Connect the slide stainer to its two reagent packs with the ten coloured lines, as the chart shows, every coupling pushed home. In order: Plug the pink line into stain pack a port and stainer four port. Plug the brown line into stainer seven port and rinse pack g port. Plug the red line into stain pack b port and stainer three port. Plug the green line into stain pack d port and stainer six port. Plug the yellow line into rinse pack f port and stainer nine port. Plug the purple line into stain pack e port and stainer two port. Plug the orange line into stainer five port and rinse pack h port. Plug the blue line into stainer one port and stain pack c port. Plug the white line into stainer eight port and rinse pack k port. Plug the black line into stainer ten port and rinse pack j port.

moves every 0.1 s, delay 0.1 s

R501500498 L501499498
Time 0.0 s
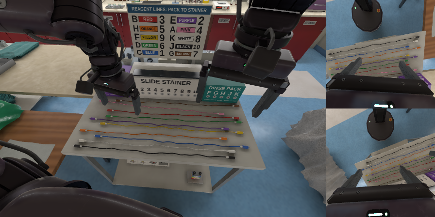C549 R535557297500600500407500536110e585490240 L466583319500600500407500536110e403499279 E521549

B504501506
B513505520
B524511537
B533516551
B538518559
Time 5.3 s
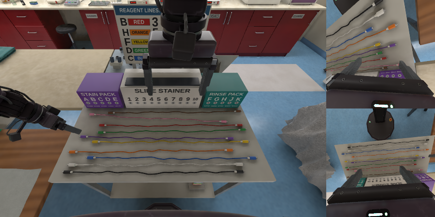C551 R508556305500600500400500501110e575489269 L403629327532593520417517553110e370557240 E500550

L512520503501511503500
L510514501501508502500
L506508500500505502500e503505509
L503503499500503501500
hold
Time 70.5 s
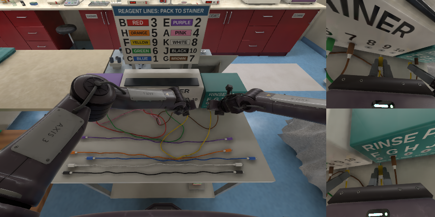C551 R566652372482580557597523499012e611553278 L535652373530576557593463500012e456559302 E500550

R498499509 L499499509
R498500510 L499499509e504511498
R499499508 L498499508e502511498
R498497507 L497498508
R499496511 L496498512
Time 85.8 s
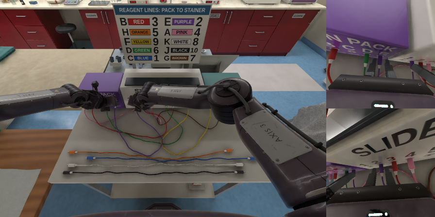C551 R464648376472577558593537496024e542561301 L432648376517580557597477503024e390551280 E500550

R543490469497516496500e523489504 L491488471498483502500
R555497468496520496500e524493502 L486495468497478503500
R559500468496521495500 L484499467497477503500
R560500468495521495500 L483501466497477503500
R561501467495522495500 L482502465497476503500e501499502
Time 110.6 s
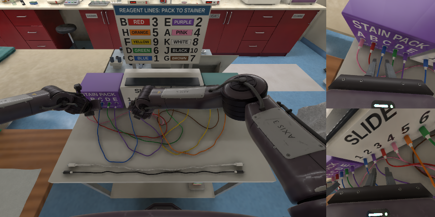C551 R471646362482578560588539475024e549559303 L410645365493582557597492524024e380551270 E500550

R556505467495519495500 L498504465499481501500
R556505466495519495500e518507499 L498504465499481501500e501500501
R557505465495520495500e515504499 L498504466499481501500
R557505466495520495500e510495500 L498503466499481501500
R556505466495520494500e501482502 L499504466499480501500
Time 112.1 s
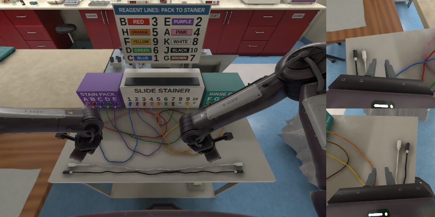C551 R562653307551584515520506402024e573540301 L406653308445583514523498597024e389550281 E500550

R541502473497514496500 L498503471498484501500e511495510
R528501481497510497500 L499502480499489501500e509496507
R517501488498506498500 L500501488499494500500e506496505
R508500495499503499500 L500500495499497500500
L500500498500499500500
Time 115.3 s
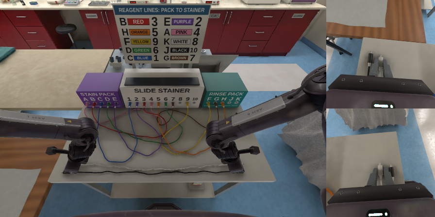C551 R586662297557582500501500400013e589545295 L396662297443582499499500600012e390549282 E500550

hold
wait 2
R500496502500499500500 L502494502
R499491505500497500500 L503487507501502500500
R498484510500495500500 L507479517501504499500
R498479516500493500500 L512475528501507499500e506484505
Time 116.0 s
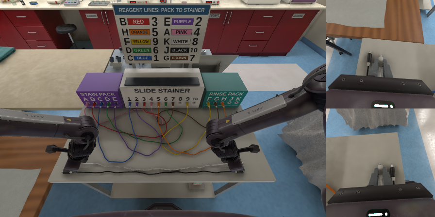C551 R586660298557582501503500400012e589544295 L396659299443582501501500600012e389548282 E500550

R500480523500489500500 L521477540502512499500e513486512
R502485527500484500500 L528483548503516498500e517490515
R504489530500481500500 L532486552503517498500e520490516
R504491531501481500500 L534486551503517498500e520492515
R504491531501481500500e519498489 L539488545503517497500e522494515
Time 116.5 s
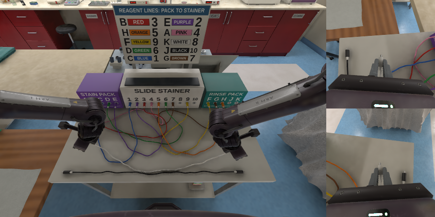C551 R586651311555582515528499404012e591535293 L408649322447583516524496597012e396541287 E500550

R504491531500481500500e528505484 L544490540503516497500
R505492530500481500500e531507480 L549492535503516498500
R505492530501481500500e529508479 L554494530503517498500
R505493528501481500500e528509477 L556497525503519497500
R505494527500480500500e528510475 L558498522503521496500e518508509
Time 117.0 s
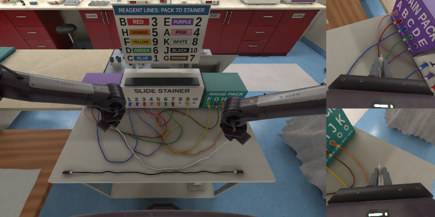C551 R588647329546582534560500420012e604537284 L434644344459584535553490584012e410538295 E500550

R505494525500480500500e526512473 L558498519503522496500e513512508
R506494525500481500500e524512473 L558499517504521497500e518510507
R509496527500481501500e520513475 L559500514504519497500e525505509
R513497530500480501500e517513477 L561500512503518497500e528503508
R517498529501480500500e514513479 L561500511503518497500e528504507
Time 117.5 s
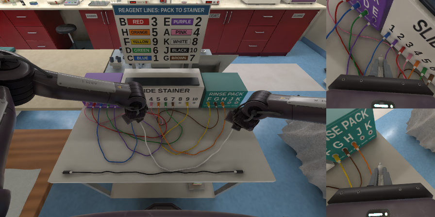C551 R593644344531582548585499447012e618543269 L467644354482583552580482557012e421542301 E500550

R520500526501480500500e510513483 L560501510502518497500e529504507
R521501524501480501500e508512486 L559501509502517497500
R520501522500481501500e504509494 L560501509503517496500
R516503521500483500500 L560500509503517496500
R512505520500485500500 L558500510503517497500
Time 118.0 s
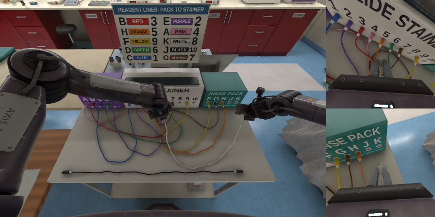C551 R604644359511582556598500481012e623549260 L501644360505581558593476526012e437544304 E500550

R507507517500490500500 L549505513502516498500
R504508516501495500500 L537508517502513498500
R501508514501497500500 L519510518502508498500
R498506511500498500500 L504510517
R498504507500499500500 L498507512500501499500
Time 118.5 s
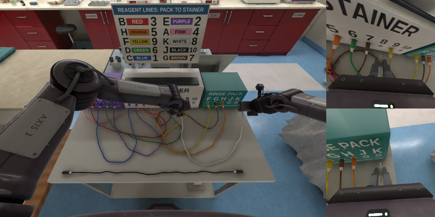C551 R608649369501582557600500498012e619551266 L525648369523579557596472500012e450551303 E500550

R499501504500499500500 L498504506
R499500501 L498501502
hold
hold
hold
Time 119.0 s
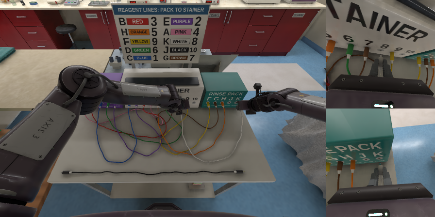C551 R608651372500582557600500499012e618552269 L525650373524578557596471500012e452553303 E500550

hold
hold
R498498498 L497500499
R497497498 L496500499
hold
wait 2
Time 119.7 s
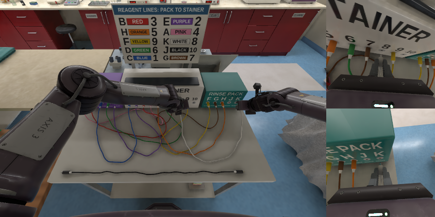C551 R608650372500582557600500499012e618552269 L524651373524579557596471500012e451553303 E500550

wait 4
R499499504 L499498504
R499499509 L499498509
R499499510 L499499509
R499499508 L498500508
R498498507 L498499507
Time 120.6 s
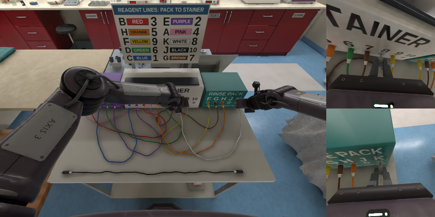C551 R608651375500582557600500499012e616552271 L524650376524579557596471500012e453554303 E500550

R498497510 L497497510
R498497513 L497497514
R498497516 L497497517
R498497515 L497497516e502508498
R498497513 L497497514
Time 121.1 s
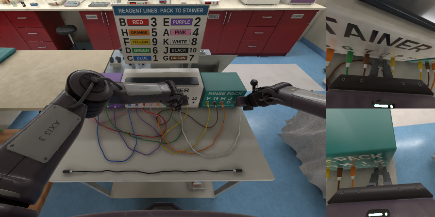C550 R608651380500584555600500499012e613554278 L524651380524580555596472499012e455556305 E500550

R498497504 L497498505
R499498499 L498498500
R499498496 L498498497
R499498495 L498499496
L498499496
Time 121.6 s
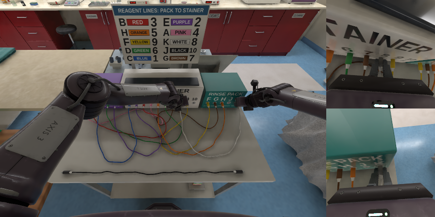C551 R608651378500583556600500499012e614553274 L524651379524579557596471499012e452557303 E500550

R498498496
hold
hold
R498498497500500500512 L498499498500500500512
R498498498 L498499499
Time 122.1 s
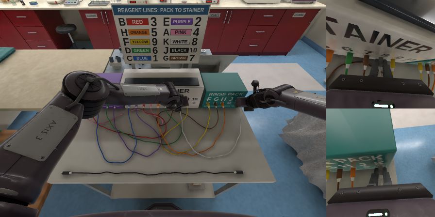C551 R608651377500582557600500499012e615553272 L524651378524578557596471499012e452557302 E500550

R499498499
hold
R499498498
hold
hold
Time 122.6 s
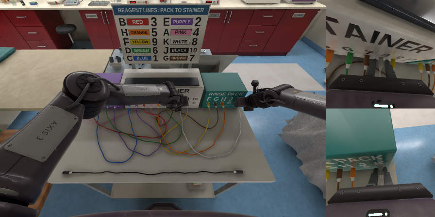C551 R608651378500582557600500499022e614553273 L524651378524578557596471500024e452557303 E500550

hold
hold
R499496496 L498494495500499500500
R498492492500501499500 L497488490499498500500
R497485486500504500500 L487485480499494501500
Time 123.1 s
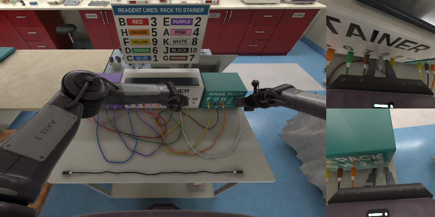C551 R608651377500582557600500499024e615553272 L524650378524578557596471500024e452556303 E500550

R496482479500507500500 L476486471499490502500
R493488471500512500500 L462492466498485502500
R489497466500516500500 L451500464497482503500
R486502464500518500500 L446505464497482503500
R485503463500518500500e504500495 L445505464497481503500
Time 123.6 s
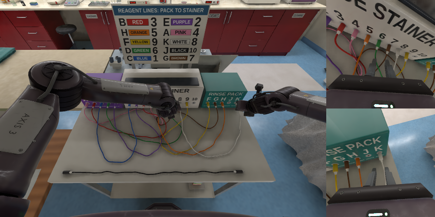C551 R604645363513582556597500478024e621550264 L506646361506581558594475525024e439551304 E500550

R485504462500518499500e501500500 L445505463497481503500
R485504462500518499500e499502504 L446505462497481503500
R486505461499518500500e496503507 L445505462497480504500
R485504461499518500500 L446505462497480504500e489499497
R485504461500519500500 L446505461497480503500e495483499
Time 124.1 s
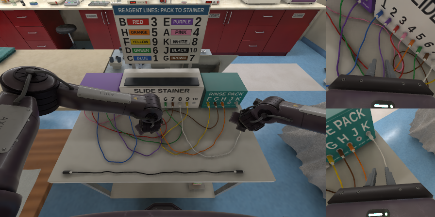C551 R596648342531582548584500446024e622551262 L477648341482584552580482558024e426553302 E500550

R486504462500519500500 L445504462497480503500e498477500
R485504462499519500500 L445504462497480504500e498479498
R485504462499518500500 L445504461496481504500e493485497
R484504461499518499500e476505530 L444504462496482503500e484492493
R482505460499518499500e468492540 L444505461497481503500
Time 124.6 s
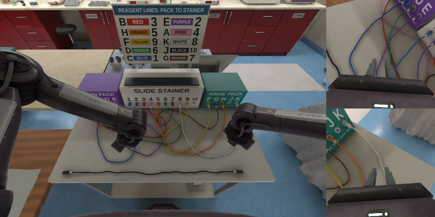C551 R588650321545582535560501420024e617554271 L447650321461584537555489583024e421543301 E500550

R483504461500518499500e459479545 L445505461497481503500
R485504460500519499500 L446504462497482503500
R487503459499520499500e456484533 L447504462497482503500e482503490
R486503459499520500500e459488527 L449503463497482503500e467502480
R488504463499518500500e467496519 L455502466497483502500e463506476
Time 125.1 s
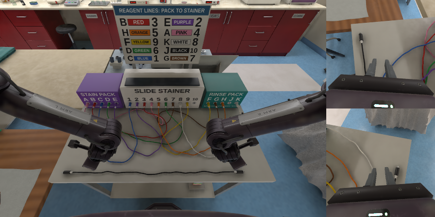C551 R580653300554582518530501404024e597547291 L418654301447583516523496597024e407542295 E500550

R489503468499515499500e474500513 L461503469497485502500
R492501478499510500500e479498509 L473501479499490502500
R496501486499506500500e488497505 L484500488499494502500
R499501493e495499502 L494499495
Re497500501
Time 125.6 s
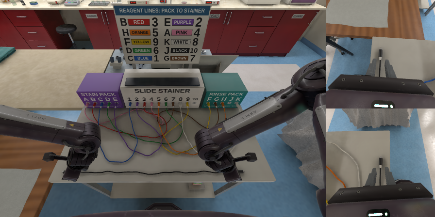C551 R576654288557582506510500400024e585545298 L402655289443582502503500600024e393543285 E500550

R501500499500501500500 L501499499
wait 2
R500499499
hold
R501500500
R502500500 L503499499
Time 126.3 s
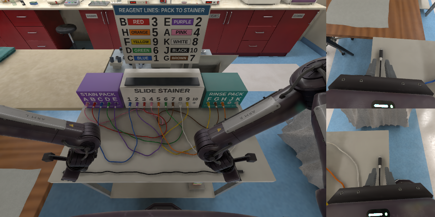C551 R575654287557582505509500400024e584545298 L402654289443582502503500600024e393544285 E500550

hold
L501499499
hold
hold
R506502500500502500500e503495499 L495501499500499500500
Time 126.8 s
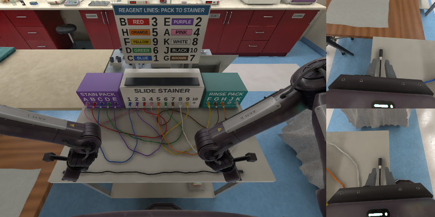C551 R576654288557582505509500400024e584545298 L402654289443582502503500600024e393544285 E500550

R512504501500504500500e507496497 L488503500
R517507501500506500500e512498495 L484506500501499500500
R519510501500506500500 L482509500501498500500
R514512500 L486511499e492509493
R508512499 L493512499e496511497
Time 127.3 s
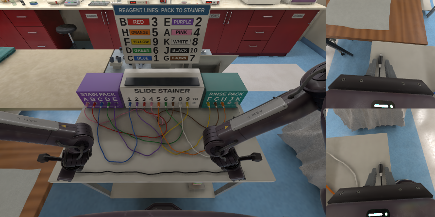C551 R583658289558582500500500400024e588544296 L395658290442582501500500600024e389544281 E500550

R504509499 L498509499e498510500
R501505500 L500505500e497508499
R500502499 L500502499e499504499
hold
hold
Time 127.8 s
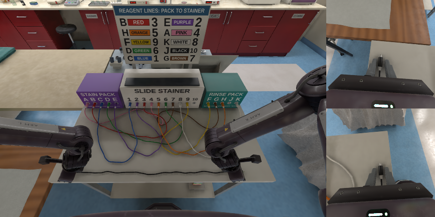C551 R585662289558582500500500400024e589547296 L393662290443582501500500600024e387549279 E500550

R501500499500501500476 L501499499500500500476
hold
hold
R500499499
hold
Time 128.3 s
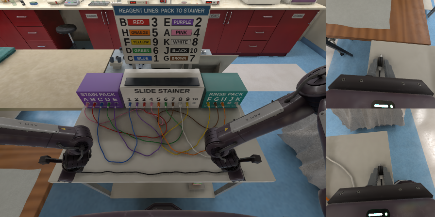C551 R585662289558582499499499400013e589547296 L393662290443582500500500600014e387549279 E500550

hold
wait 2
R500497501501499500500 L501494502500501500500
R499492504501498500500 L503487507500502500500
R498485509500496501500 L508480517501503499500
R497481514500494501500 L513475527502506498500
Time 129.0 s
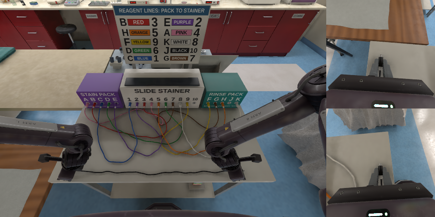C551 R584660290558582501501500400012e589546296 L394660291443582501502500600012e387547279 E500550

R499482520500490500500 L521478539503510498500
R501485524500486499500 L528484547503513498500e516490516
R502489527500484500500 L532488551503515497500e518491517
R502492529500484500500 L533488551504515496500e518490515
R503493529500484500500 L536489547504514496500
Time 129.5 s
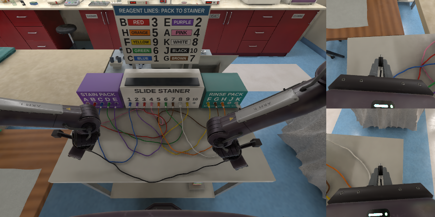C551 R584652302556582512522500403012e590538294 L406650314448584516522495597012e392541284 E500550

R503492528501483500500 L540490544504514496500
R502492528501483500500e516496490 L545491539504513497500
R501493529500483500500e524503486 L549493534504513497500
R503494528500483500500e525505484 L553495530504515496500
R503494527501483501500e525504482 L556496526504517496500e520507512
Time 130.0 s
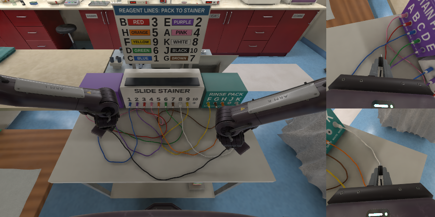C551 R585648318549582529552499414012e598534289 L430645337461585534546486588012e405538293 E500550

R501494526501483501500e524504481 L557497523504518496500e517512510
R501494525500483500500e523506480 L557498519505517495500e519509510
R502494524500483500500e522507480 L558499517505517495500e523505510
R502495523500483500500e521507479 L559500515504516496500e527505510
R503495524501483500500e518508480 L560500512504515496500e528506510
